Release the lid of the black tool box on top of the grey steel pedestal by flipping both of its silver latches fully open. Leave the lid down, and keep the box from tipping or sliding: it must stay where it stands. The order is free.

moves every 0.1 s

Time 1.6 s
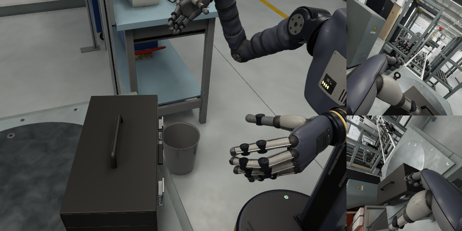C541 R507602480496512401409541509096t515488623i521606624m504606625r487607622l472604602e566659534 L527594345409526533538516591096t515512623i521394624m504394625r487393622l472396602e603653313

hold
Lt507496501i500497499m500499500
Lt537474501i501491496m500491499r500496499
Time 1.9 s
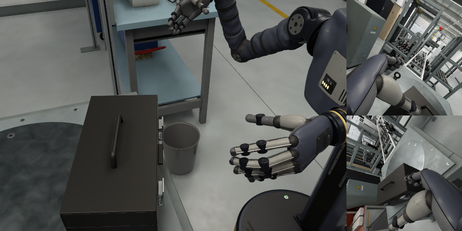C541 R507602480496512401409541509096t515488623i521606624m504606625r487607622l472604602e566659534 L527594345409526533538516591096t517511623i521394624m504394625r487393622l472396602e603653313

Lt558443487i503475486m500478495r499487495l497496497
Lt549419467i505470479m500461483r497472485l494491493
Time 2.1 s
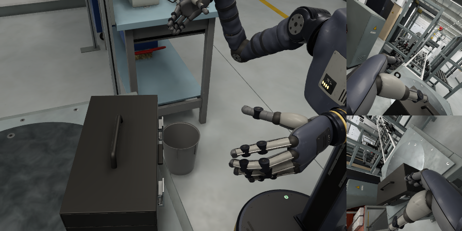C541 R507602480496512401409541509096t515488623i521606624m504606625r487607622l472604602e566659534 L527594345409526533538516591089t553488623i522385620m504383624r487388620l471395602e603653313

Lt509413453i505473478m500465479r496470480l490484486
Lt486439464r496479484l491484485
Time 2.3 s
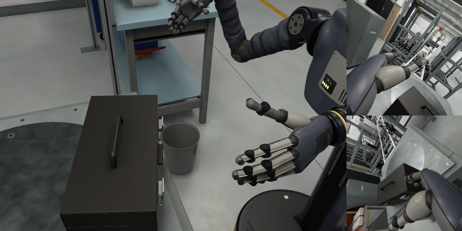C541 R507602480496512401409541509096t515488623i521606624m504606625r487607622l472604602e566659534 L527594345409526533537516591054t579429595i526365607m504355611r485366608l467389597e603653313

Lt480469481i501495495m501492492l494492492
L500500500i499500500m500499499r499498498
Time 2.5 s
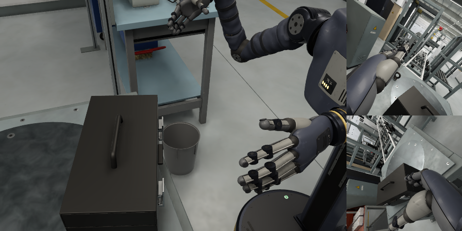C541 R507602480496512401409541509096t515488623i521606624m504606625r487607622l472604602e566659534 L527594345409526533537516591031t563401576i527361603m504348603r483358600l462381590e603653313

Lt495506506i493523517m499521515r500511509l499501501
Lt493521512i491557525m499575519r503551521l502524513
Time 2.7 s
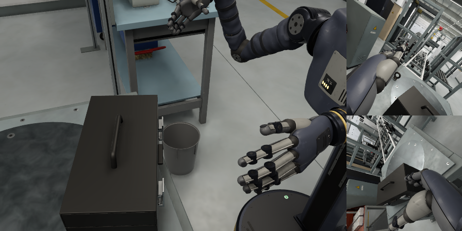C541 R507602480496512401409541509096t515488623i521606624m504606625r487607622l472604602e566659534 L527594345409526533538516591024t558400578i524368609m504353608r483360603l461382591e603653313

Lt483535511i493577518m502601484r506590498l511563507
Lt471543501i498560504m503578454r507585459l515575477
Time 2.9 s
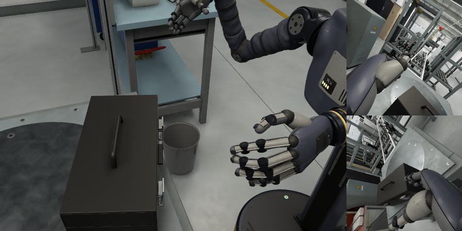C541 R507602480496512401409541509096t515488623i521606624m504606625r487607622l472604602e566659534 L527594345409526533538516591000t550418588i517418629m503424620r486413620l466411605e603653313

Lt471537493i500529497m503533455r504547450l511550456
Lt482523494i500510498l507516467
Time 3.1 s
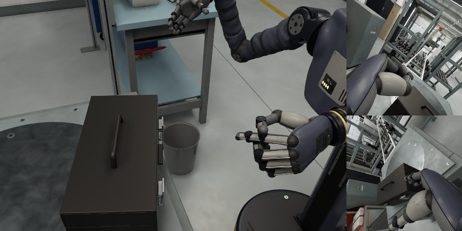C541 R507602480496512401409541509096t515488623i521606624m504606625r487607622l472604602e566659534 L527594345409526533538516591000t531445585i518449625m506456580r490459578l475461575e603653313

Lt492509498i500502499m500501494l503501488
Lt494504497i500499500m500500498r500500495l501500495
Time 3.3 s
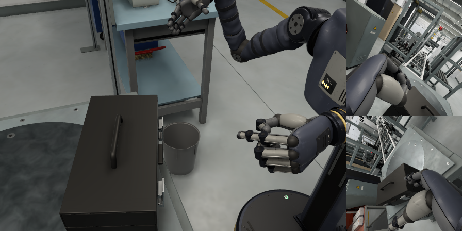C541 R507602480496512401409541509096t515488623i521606624m504606625r487607622l472604602e566659534 L527594345409526533538516591000t525454584i517450625m506457575r490460570l477462564e603653313

Rt507504501i500503499m500501500 Lt498502499
Rt537527501i501509496m500509499r500504499 Lt498502497
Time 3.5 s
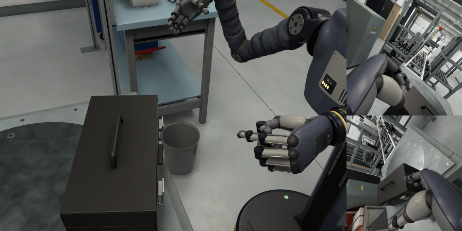C541 R507602480496512401409541509096t517489623i521606624m504606625r487607622l472604602e566659534 L527594345409526533538516591000t523455583i517452624m506456574r490460567l477462561e603653313

Rt558557487i503525486m500522495r499513495l497504497
Rt549581467i505530479m500538483r497528485l494509493
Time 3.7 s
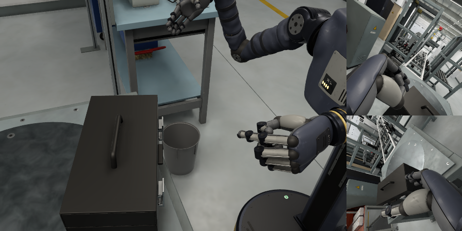C541 R507602480496512401409541509088t553513623i522615620m504617624r487612620l471605602e566659534 L527594345409526533538516591000t522456581i517452624m506456574r490460566l478462560e603653313

Rt509587453i504527478m500535479r496531480l490516486
Rt485560464i503516485r496521484l491516485
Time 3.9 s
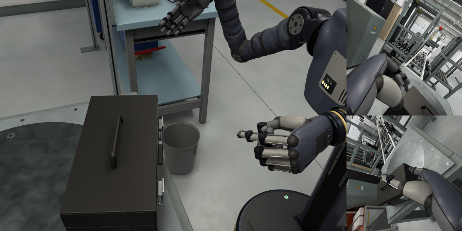C541 R507602480496512401409541509064t579556603i525632609m504638615r485628612l468608600e566659534 L527594345409526533538516591000t522456580i517452624m506456574r490460566l478462560e603653313

Ri501505495l494508492
Rt488509496i499499501m501500500
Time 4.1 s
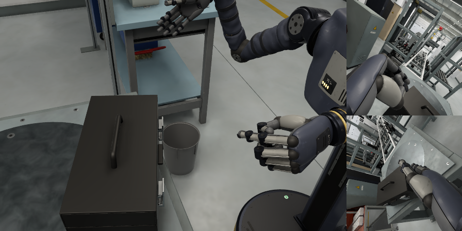C541 R507602480496512401409541509032t563599577i526641600m504652604r483642601l462619590e566659534 L527594345409526533538516591000t522456580i517452624m506456574r490460566l478462560e603653313

Rt496494506i493474520m500478515r500489509l499499501
Rt492479512i491442527m500424517r502450521l502476513
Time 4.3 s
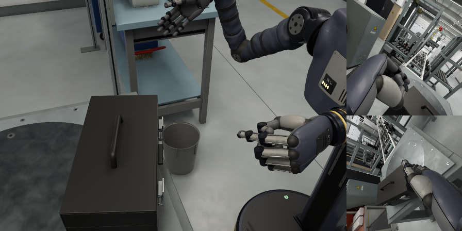C541 R507602480496512401409541509025t558600578i524634607m504646609r482640602l461618591e566659534 L527594345409526533538516591000t522456580i517452624m506456574r490460566l478462560e603653313

Rt483465511i493421519m501400482r506410500l511437507
Rt471457500i497439506m502423454r507415460l515425477
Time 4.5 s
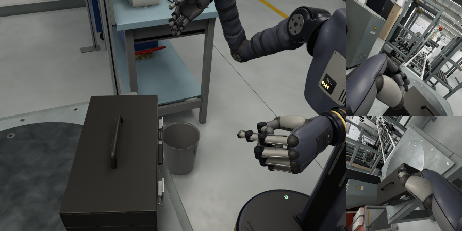C541 R507602480496512401409541509000t550582588i517585628m504575619r485588620l466589605e566659534 L527594345409526533538516591000t522456580i517452624m506456574r490460566l478462560e603653313

Rt472463493i500467497m502469456r505452447l511450456
Rt481477494l507484467
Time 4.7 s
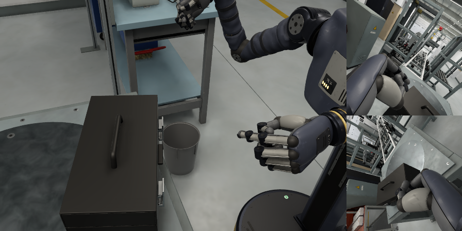C541 R507602480496512401409541509000t536561587i516559627m505545585r489543588l472544586e566659534 L527594345409526533538516591000t522456580i517452624m506456574r490460566l478462560e603653313

Rt492493495i500496499l503499488
Rt498498497i500497499r500500497l501500495
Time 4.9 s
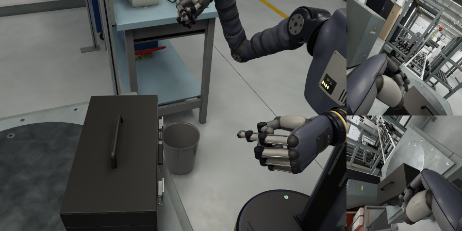C541 R507602480496512401409541509000t523545583i517550625m506544575r490540568l477538564e566659534 L527594345409526533538516591000t522456580i517452624m506456574r490460566l478462560e603653313

R498502496502501501500t499499498m500500499 L498502501498501500500
R496505491505502504500i500498499 L494507502495502500500
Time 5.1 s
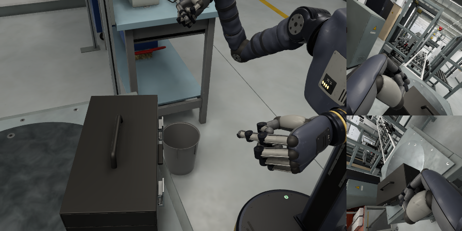C541 R507602480496512401409541509000t523545581i517549625m506544575r490540567l477538561e566659534 L527594345409526533538516591000t522456580i517452624m506456574r490460566l478462560e603653313

R492509483509503507500t498499499i500499500 L489512504492504499500
R489513476512504510500 L485517506489506499500
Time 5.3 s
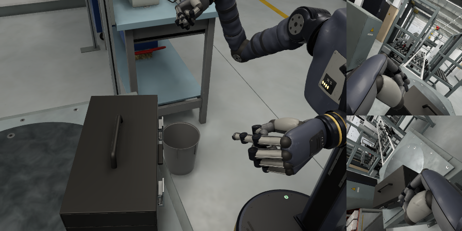C541 R505604477492519402408536514000t522544581i517548624m506544574r490540566l478538560e566659534 L525597346411529534541522589000t522456580i517452624m506456574r490460566l478462560e605654313

R487516470514505511500 L483519507487508499500
R487519468515505512500 L483521507487508499500
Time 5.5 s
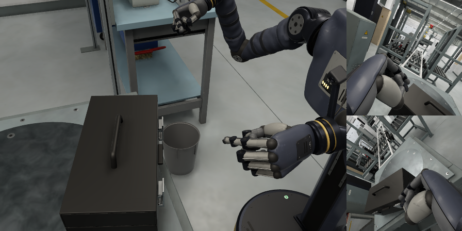C541 R502608470487528405406526520000t521544580i517548625m506544574r490540566l478538560e566658534 L521601348413533536546530584000t522456580i517452624m506456574r490460566l478462560e608655312

R488520466514505513500 L484521507487508500500
R489520464514505513500 L484520508487508500500
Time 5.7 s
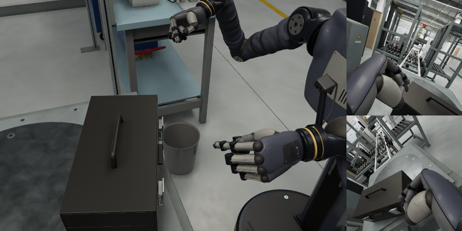C541 R499613463481537409404514526000t521544580i517548625m506544574r490540566l478538560e565658534 L517606350415537537551537578000t522456580i517452624m506456574r490460566l478462560e611656312

R490521461514505513500 L484521508487508500500
R490523460514504513500 L483521508487508500500e509498495
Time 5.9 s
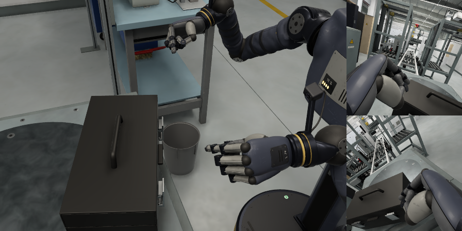C541 R497618455474544414405502530000t521544580i517548625m506544574r490540566l478538560e563658533 L514611352417541538555545570000t522456580i517452624m506456574r490460566l478462560e613657311

R492524459514504513500e484510477 L483522508487508500500e507497496
R494525459514505513500e484514470 L483523508487507501500e504498497
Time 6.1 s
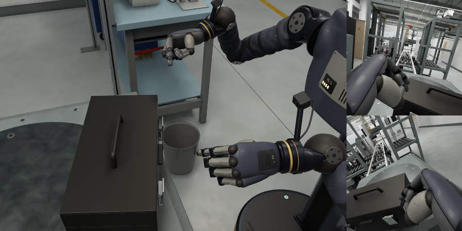C541 R495622449469549418405493531000t521544580i517548625m506544574r490540566l478538560e560660528 L511614353419544539558550564000t522456580i517452624m506456574r490460566l478462560e615656310

R497524459514505513500 L483525509487507501500e502500499
R498523461514505512500 L482525509487508501500
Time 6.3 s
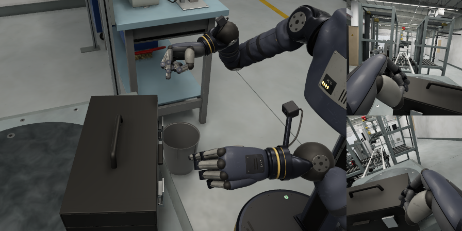C541 R493629438460555427408478533000t521544580i517548625m506544574r490540566l478538560e556663521 L507621355421549538562557554000t522456580i517452624m506456574r490460566l478462560e615656310

R499522464514505512500 L481526510487508501500
R500521467515505512500 L481528510487508501500
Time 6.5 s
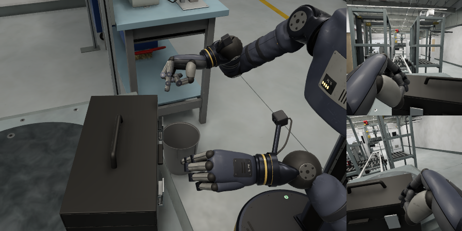C541 R493633430452558434412466534000t521544580i517548625m506544574r490540566l478538560e555666514 L502627357423552538564563544000t522456580i517452624m506456574r490460566l478462560e615656310

R499518473514505511500 L481528510487507501500
R499514478512505510500 L483526508489506501500
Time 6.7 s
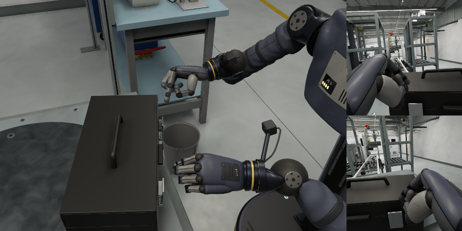C541 R493638425445561443417455533000t521544580i517548625m506544574r490540566l478538560e554669508 L498633359425555537566567534000t522456580i517452624m506456574r490460566l478462560e613656311

R499510484510504508500 L486521507491505500500
R499507489507502505500 L490516505493504500500
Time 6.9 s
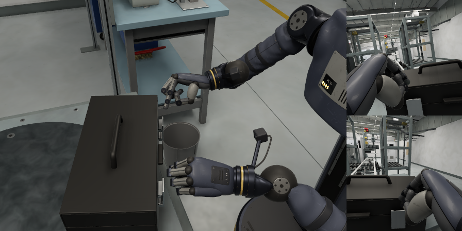C541 R492640421439561449421448531000t521544580i517548625m506544574r490540566l478538560e553670503 L495638361427558536567569527000t522456580i517452624m506456574r490460566l478462560e612656311

R499504494504501503500 L494510503
L498504501499501500500
